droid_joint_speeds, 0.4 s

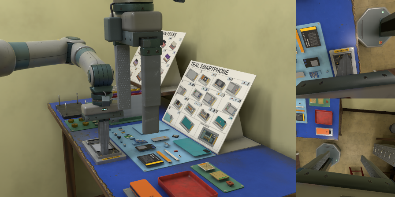R joints -11 123 34 127 -52 85 -131, 388 -349 1118, 0 0 -100, 0 -100 0, 128. L joints 89 43 -100 132 83 -83 3, 444 178 830, 0 0 -100, -100 -7 0, 0. Torso joints 632. Base. Camera 219 -871 1285, 33 91 -25, 94 -35 -2

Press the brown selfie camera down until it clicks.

[0.01, -0.01, 0.00, 0.01, 0.00, 0.00, 0.00, 0.00, 0.09, -0.07, 0.10, -0.15, 0.16, -0.07, 0.31, 1.00, 0.000, 0.000, 0.000, 0.000]
